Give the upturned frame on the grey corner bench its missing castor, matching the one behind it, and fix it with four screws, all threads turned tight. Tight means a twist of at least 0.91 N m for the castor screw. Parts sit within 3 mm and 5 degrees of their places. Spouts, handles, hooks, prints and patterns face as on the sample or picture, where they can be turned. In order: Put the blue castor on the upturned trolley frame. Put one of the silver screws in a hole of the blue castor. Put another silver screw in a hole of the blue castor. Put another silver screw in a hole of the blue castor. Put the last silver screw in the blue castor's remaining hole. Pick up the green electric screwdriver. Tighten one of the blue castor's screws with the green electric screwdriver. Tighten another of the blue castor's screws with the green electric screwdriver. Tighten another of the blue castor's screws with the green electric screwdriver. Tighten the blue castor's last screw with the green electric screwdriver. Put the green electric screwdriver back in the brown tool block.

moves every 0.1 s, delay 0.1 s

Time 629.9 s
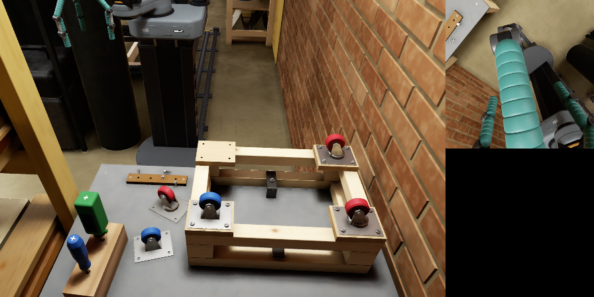C541 R399603491500600499400500505128e409520549

hold
R500497500
R500491500e500491500
R500483500e500482500
R500476500e500478500
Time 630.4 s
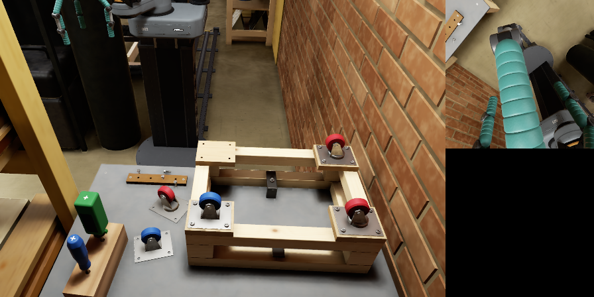C541 R399599491500600499400500505128e409516549

R500475500e500479500
R500476500e500479500
R500479500e500479500
R500482500e500479500
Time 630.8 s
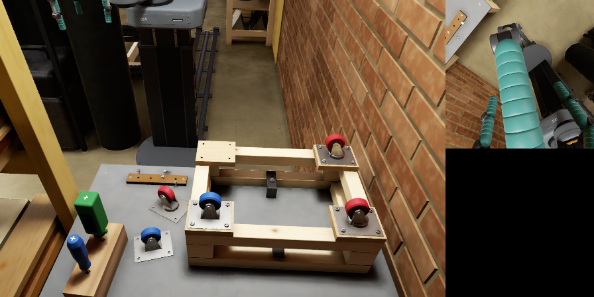C541 R399590491500600499400500505128e409509549

R500487500e500480499
R500494500
hold
hold
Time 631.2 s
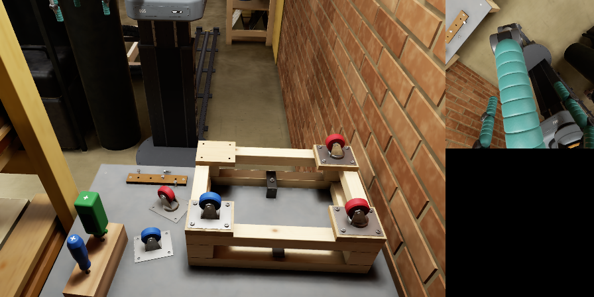C541 R399585492500600500400500505128e409502549

hold
hold
B501500501
B508500509
B520500523
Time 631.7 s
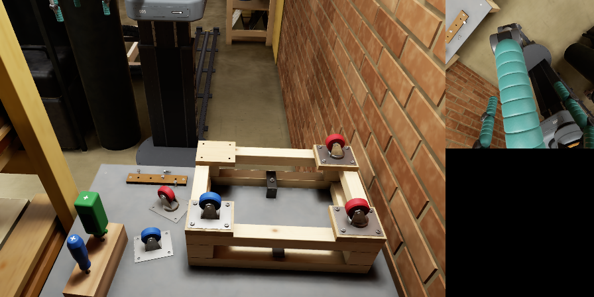C541 R400585491500600499400500504128e410502548

B534500539
B545499552
B554496562
B559493569
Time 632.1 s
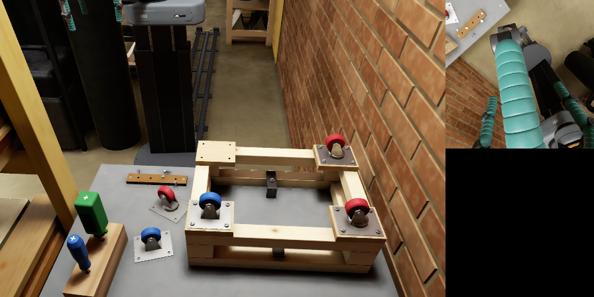C541 R417585469500600499401500489128e418502528

B560491572
B558488572
B553486567
B546485559
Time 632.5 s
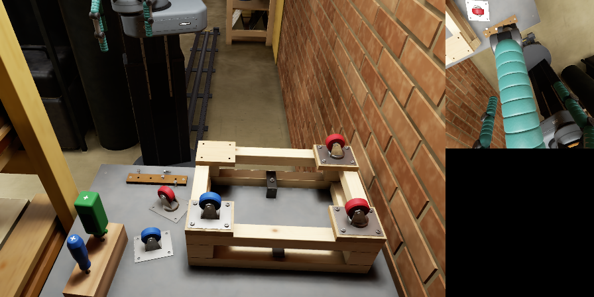C541 R439585446500600500404500471128e428502507

B533487548
B514494535
B501500520
hold
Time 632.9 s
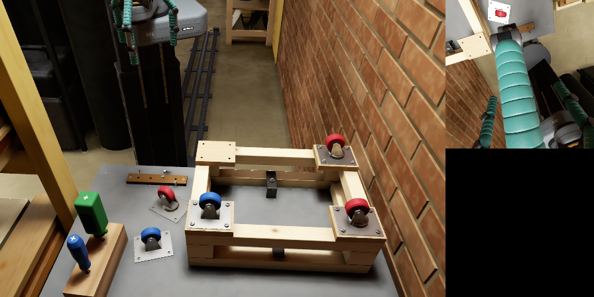C541 R455586436500600500409500458128e438502492

hold
hold
hold
hold
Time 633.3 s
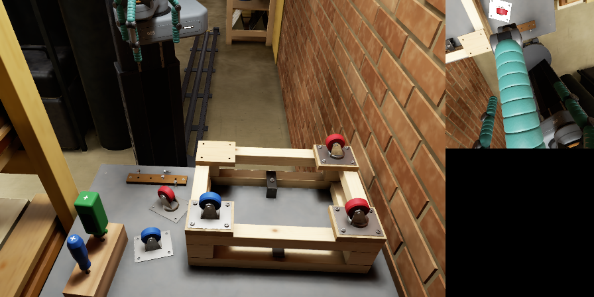C541 R455585436500600500409500458128e438502493

hold
hold
hold
hold
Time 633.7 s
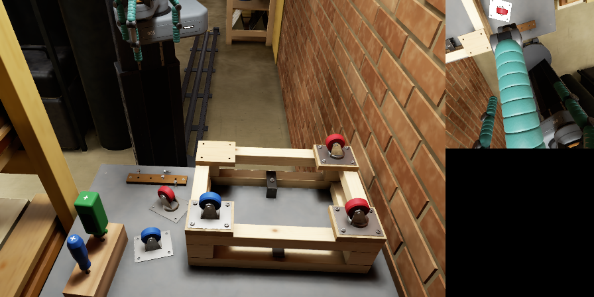C541 R455585437501600500409500458128e438502493

hold
R500504497500500500460
R500510492500501500460
R500520484499502500460
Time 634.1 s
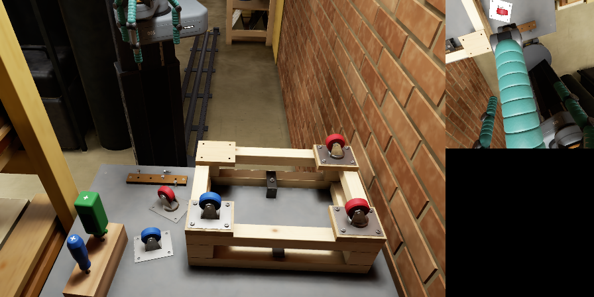C541 R455587435500600500409500459125e438502491

R500529476499502500460
R501537470499503500460
R500541466498503499460
R500543465497503499464
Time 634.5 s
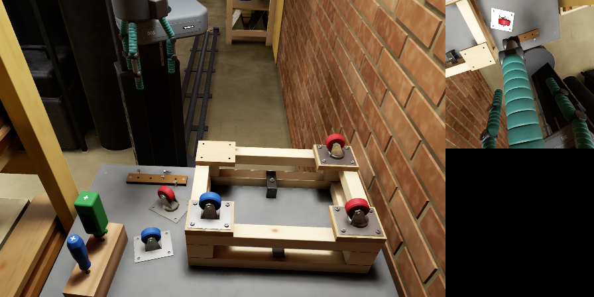C541 R455600425500600499408500462096e440505481

R500543465497504499500
R501543465497504500500
R500543464497504500500
R501543464497503499500
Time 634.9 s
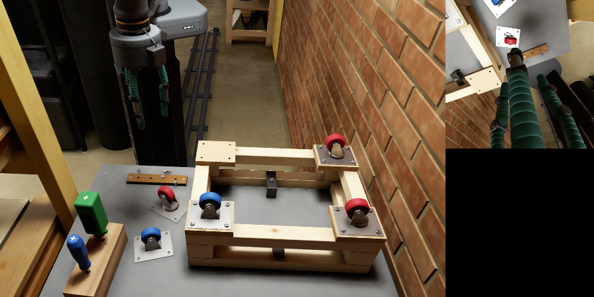C541 R455618410500600497406499467064e443513465

R500543464497503499500
R500543464497504499500
R501543464497504499500
R501544465497503500500
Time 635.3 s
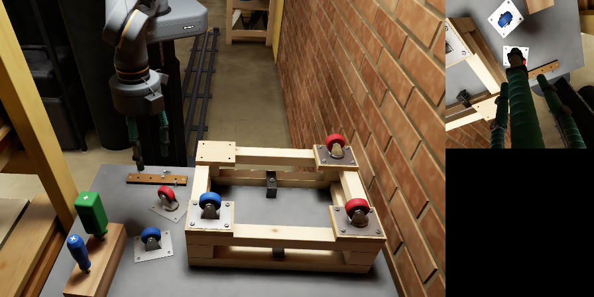C541 R455637395501600495404500472064e445528449

R500545467497503500500
R500547471497503500500
R501549476497502499500
R501547483498501499500
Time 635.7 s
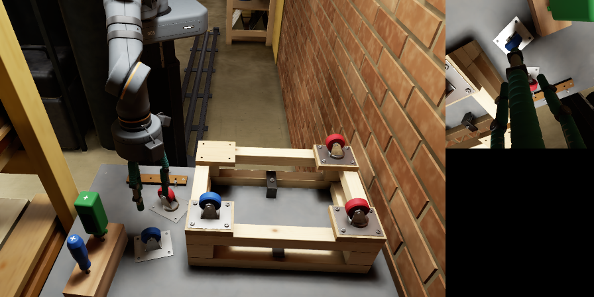C541 R455657383501600493403499477064e447548438

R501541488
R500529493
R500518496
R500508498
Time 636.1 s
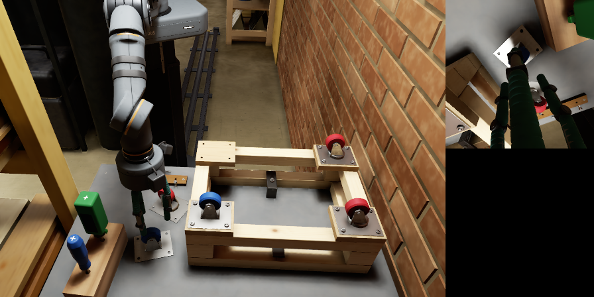C541 R455673378501600492403500477064e447567433

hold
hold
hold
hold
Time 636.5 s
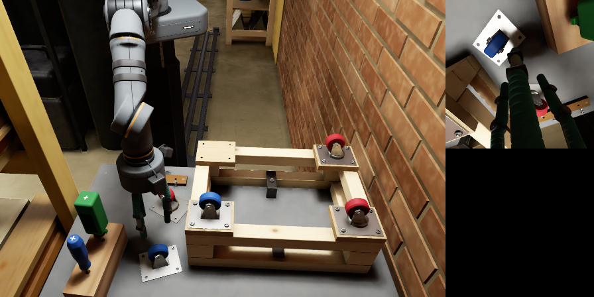C541 R455673378501600491403499477064e447567433

R502500498498500500505
R504500494497500500500
R506499489494498499500
R508499485492497499500
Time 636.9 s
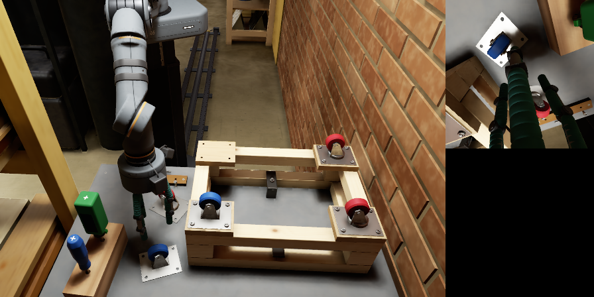C541 R457673376502599487403499476069e448566433

R509499483491497499500
R510499483491498499500
R507499487493498499500
R504499492495499499500
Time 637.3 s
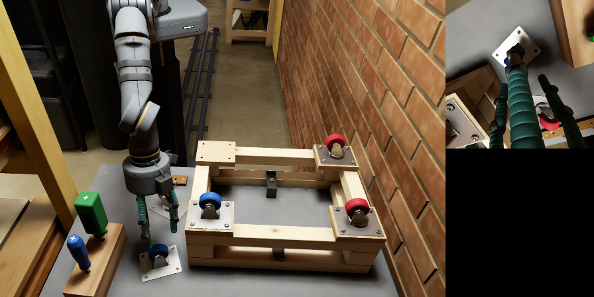C541 R461673369504597475404497473069e449565434

R501499496
R501500499499500500500
hold
hold
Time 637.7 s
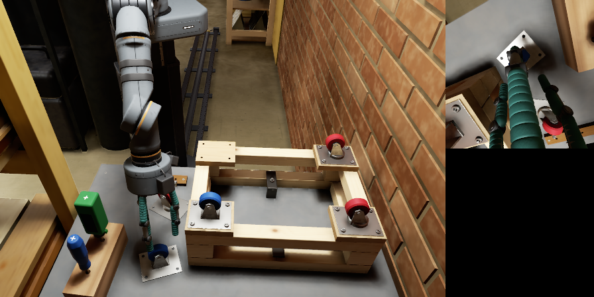C541 R461673368504596473404497473069e449565434

R500503499
R501508497500499500500
R502516494499499500500
R503523491
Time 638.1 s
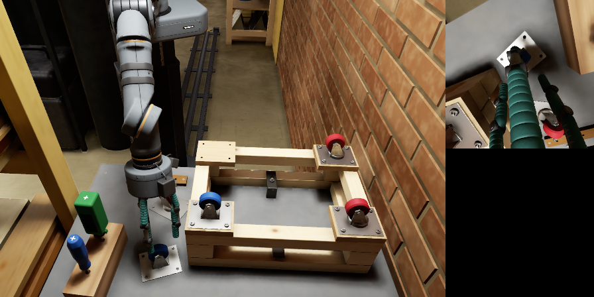C541 R461676367505596472404496472069e450569433

R502525491
R501523492
R500518494
R501511496
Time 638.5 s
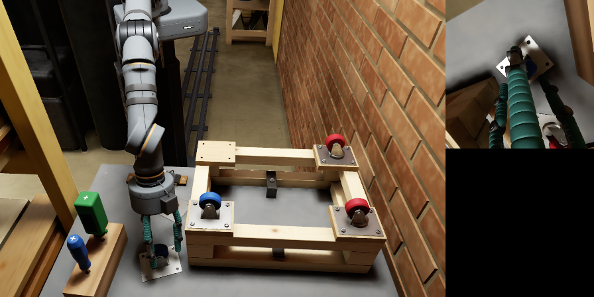C541 R462686364505596472404496472069e450585434

R501505498
hold
hold
hold
R499500500500500500460
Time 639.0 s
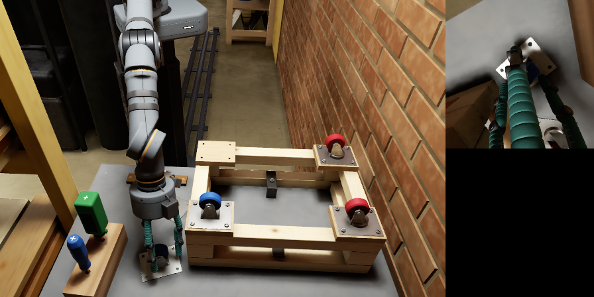C541 R462687363505596472404496472069e450587435

R500500500500500500460
R500500500500500500460
R500500500500500500460
R500500500500500500460
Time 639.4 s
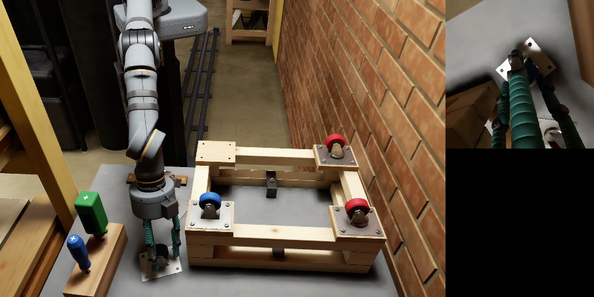C541 R462687363505596472404496472054e450587435

R500500500500500500460
R500500499500500500460
R501501499500500500460
R501501499499500500460
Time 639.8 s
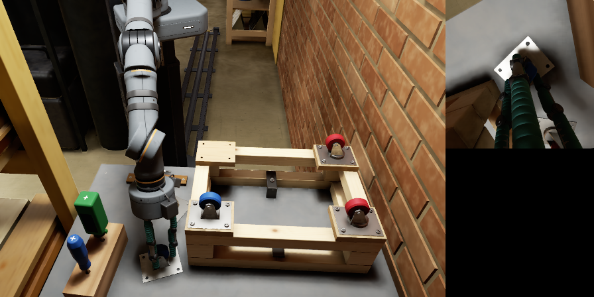C541 R462687363504596472404496472042e450588435

hold
hold
hold
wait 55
R500497501
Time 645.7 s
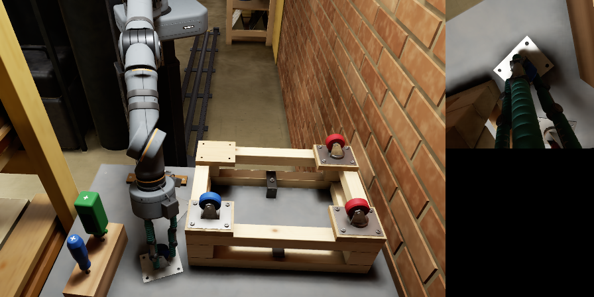C541 R462686363504596472404496472041e451587435

R500490503
R499478506
R498466510500500500490
R498457516500501500490
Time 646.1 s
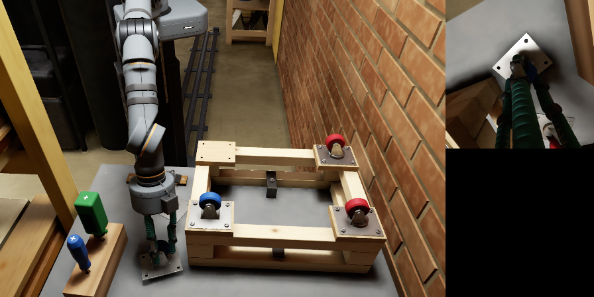C541 R462680365504596471404496472039e450572433

R498452523501503500490
R498453528501505500490
R498456532502506500500
R499459535502507501500
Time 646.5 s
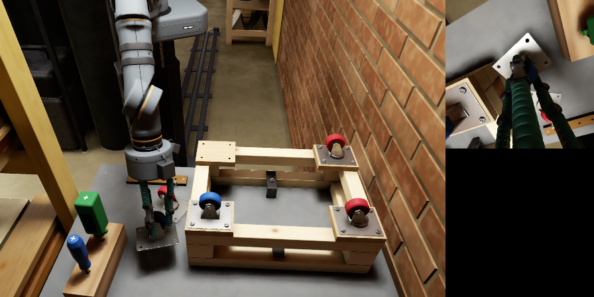C541 R461664373504596471403496476039e450552437

R500460536502508501500
R506464539502508501500
R513470540501508501500
R523481541501508501500
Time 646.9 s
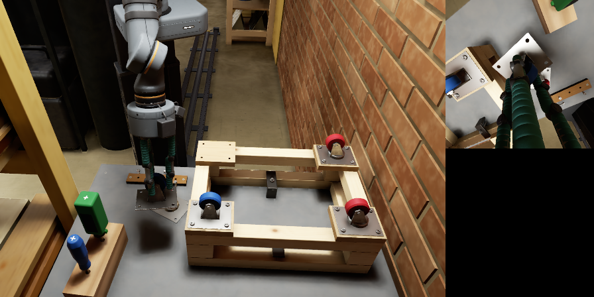C541 R461647389500596472401496486039e453531447

R531491541501507501500e528483523
R535497540501507501500
R537499539501506501500
R537500539501506501500
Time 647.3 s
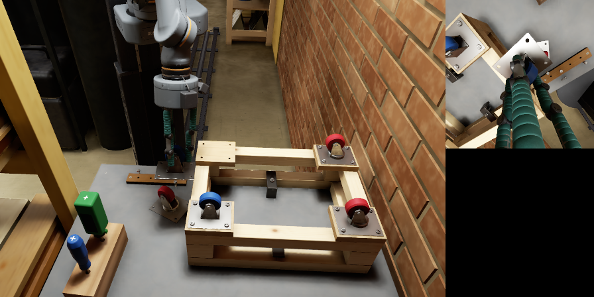C541 R473642406497596473400496497039e464522458

R536501538501506501500
R531503533500506500500
R524506527500505500500
R514508516
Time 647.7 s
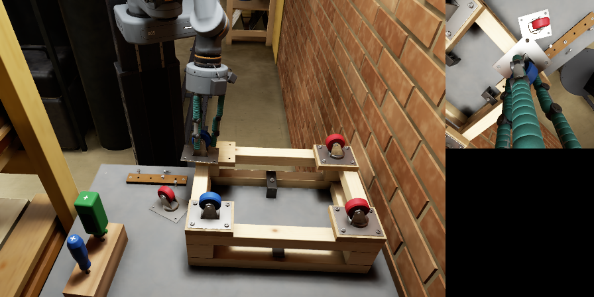C541 R490643423494596474400495506039e481520468

R506510507
R501507502
hold
hold
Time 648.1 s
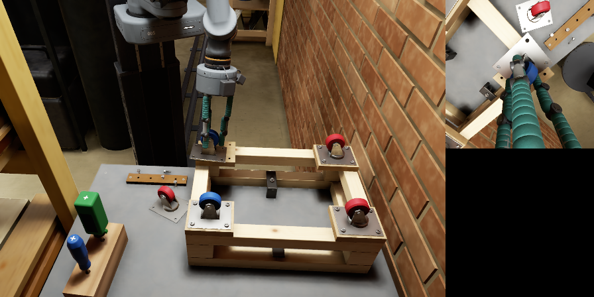C541 R492646426493596475400495508039e484522467

hold
R500499500502500500500
R500499500503500499500
R499499499505499498500
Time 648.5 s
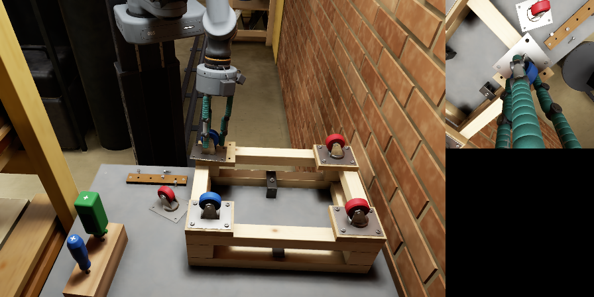C541 R492646426493597476400495508039e483522467

R499498499507498497500
R500497499508498496500
R501498499508499496500
R501498499506499497500
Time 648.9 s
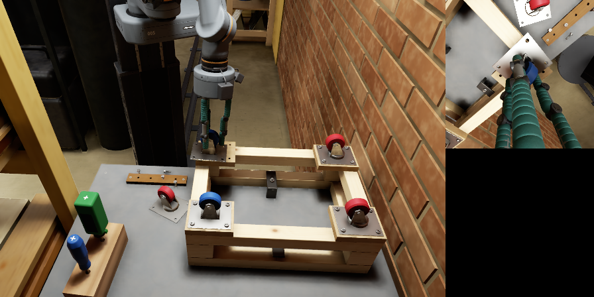C541 R492646426497599485400498505039e479523464

R501498500504499498500
hold
R500499500
hold
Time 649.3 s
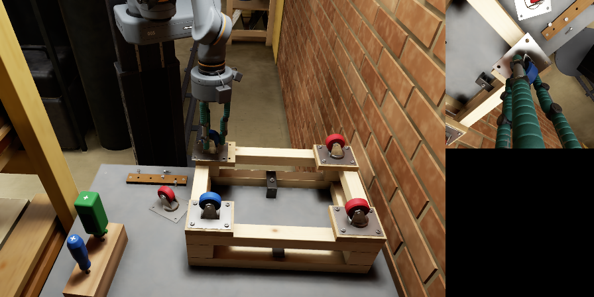C541 R493646426500600492400501504039e476524461

hold
R502499503
R505500506
R509502509
R510503510500500499500
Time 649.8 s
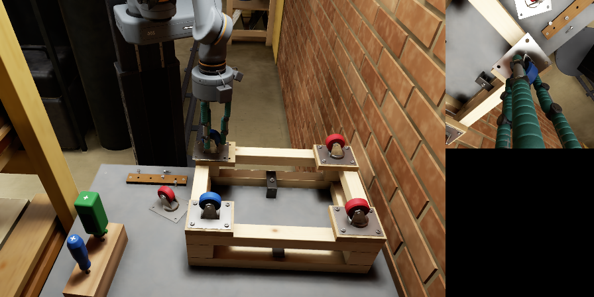C541 R494646427500600491400501504039e477524462

R507504507
R502504503500500500500
R500503501
R500502500
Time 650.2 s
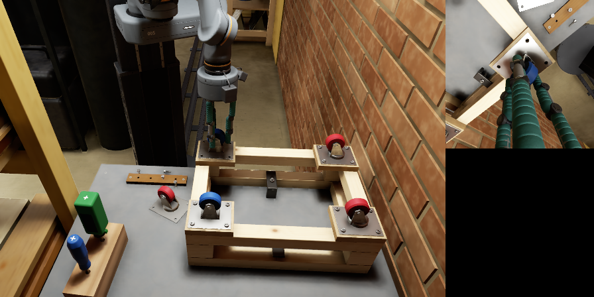C541 R497648430501600491400501504039e479525462

hold
hold
R500501500500500500517
hold
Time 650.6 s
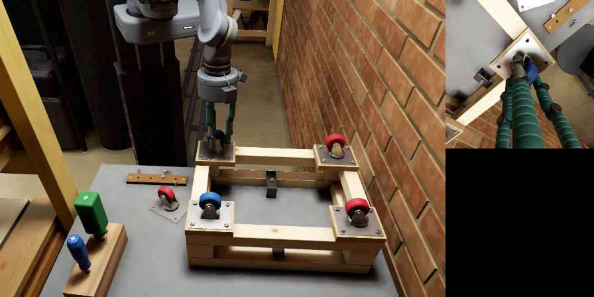C541 R497649430501600491400501504039e480525462

R500500500
hold
hold
hold
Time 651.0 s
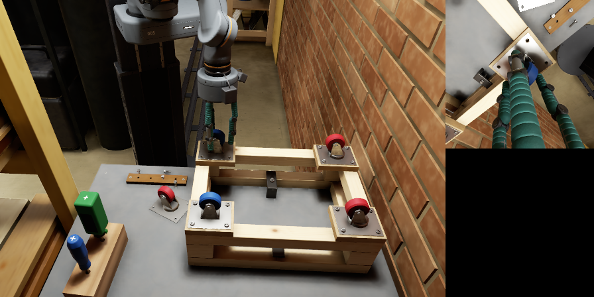C541 R497649430501600491400501504056e480525462

R500497500
R500493501
R499484502
R499473503
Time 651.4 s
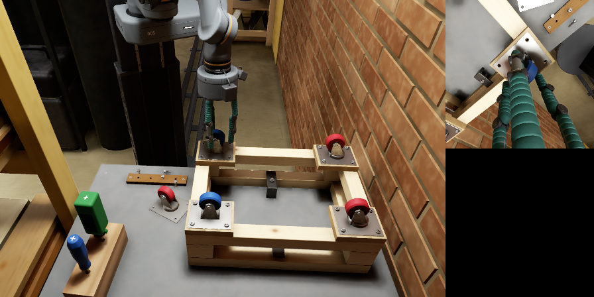C541 R497645430501600491400502504056e478522464

R491468503501502500465
R477470503503505500500
R462478501504508500500
R452489500504509500500
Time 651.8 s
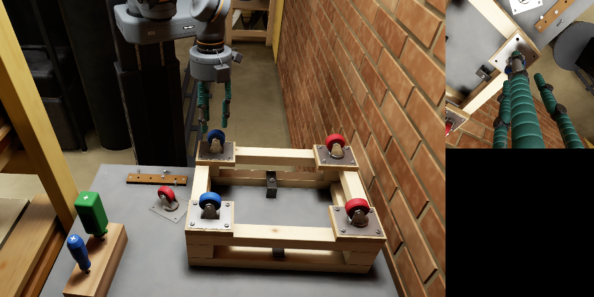C541 R490634431501600493400502509049e472516469

R449502500505511500500
R453514499505512501500
R463528499504513501500
R477541498502512500500
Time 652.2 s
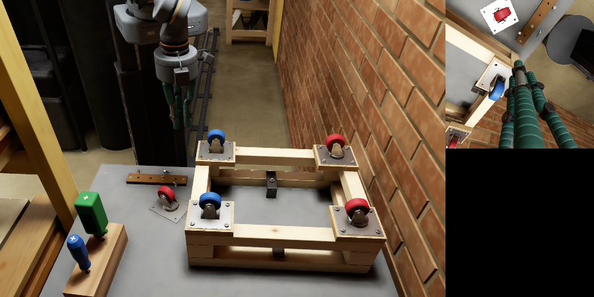C541 R470636431500600499403500525021e460514466

R488545499500511500500
R493541499499509501500
R496531499499507501500
R497520499499504500500
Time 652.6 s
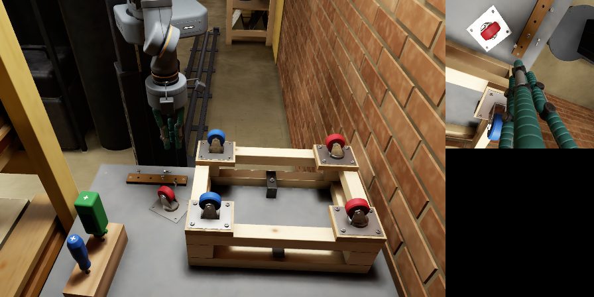C541 R464656430500600500409500541021e459527452

R498510500499502500500
R499503500
R501501500500500500500
hold
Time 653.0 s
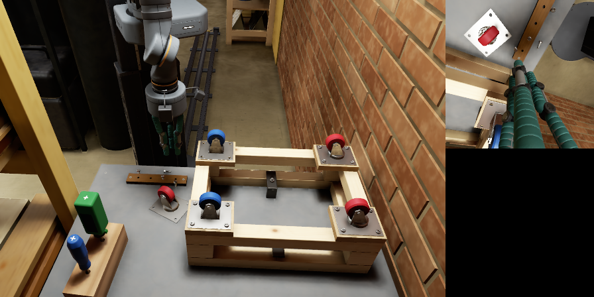C541 R464658430500600500410500543021e459529450

R500500500
R499501500
R500507500e499507500
R500515500e499515500
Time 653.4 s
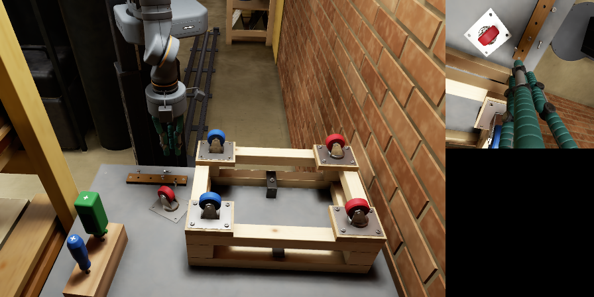C541 R464659430500600500409500542021e459529450

R500521500e500521500
R500526500e501525498
R500527500e501526497
R500523500e500522499
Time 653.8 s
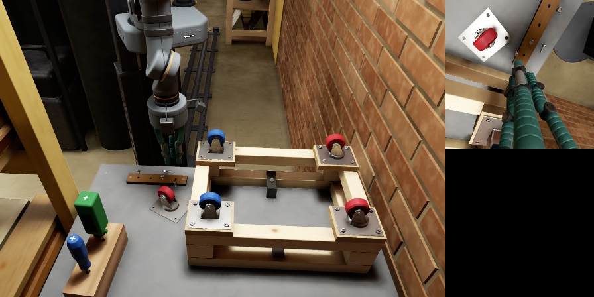C541 R464669430500600500409500542021e459538449

R500519500e500520501
R500519500e500520501
R500521500e500521500
R501521500e500521500
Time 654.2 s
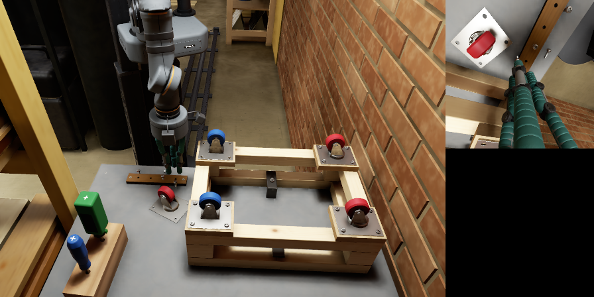C541 R464678430500600500409500542021e459547449

R500520500e500520501
R500516500e499517503
R500509500e499510503
R500502500
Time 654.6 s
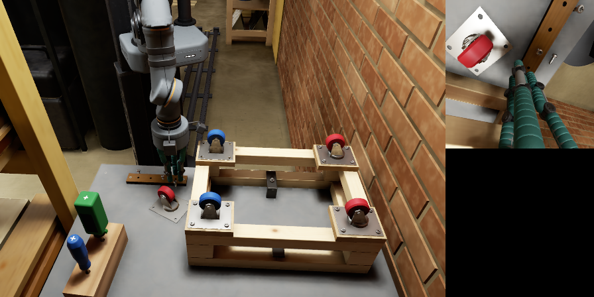C541 R464686430500600500409500542021e459557450

hold
hold
hold
R500501500
R499505499
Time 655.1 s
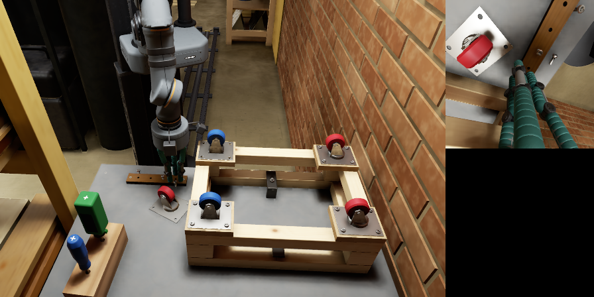C541 R464686430500600500409500542021e459556450

R499509498
R499510498
R500509499
R500506500
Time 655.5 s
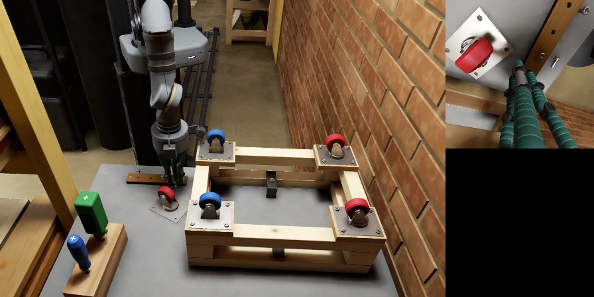C541 R463689429500600500409500542021e459559448

hold
hold
R500500500500500500479
hold
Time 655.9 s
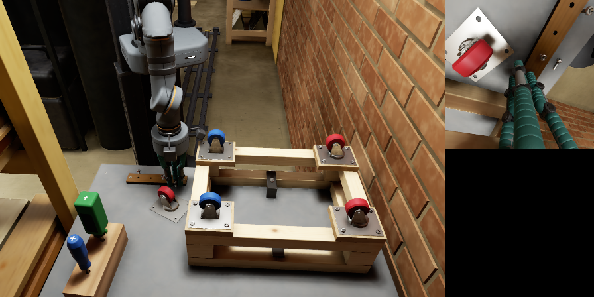C541 R463690429500600500409500542021e459560447

hold
hold
hold
hold
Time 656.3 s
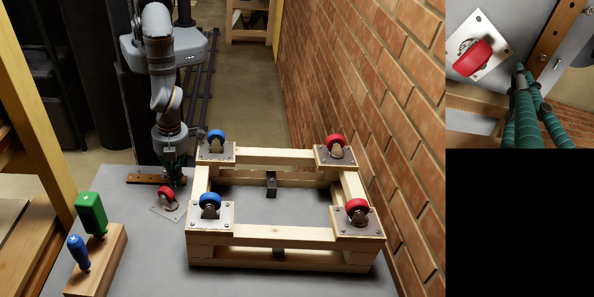C541 R463690429500600500409500542010e459560447

hold
hold
hold
hold
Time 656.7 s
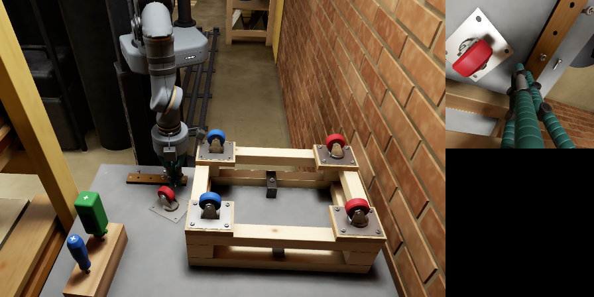C541 R463690429500600500409500542009e459560447

R500495500
R500488500
R500477500500502500500
R500467500500504500500
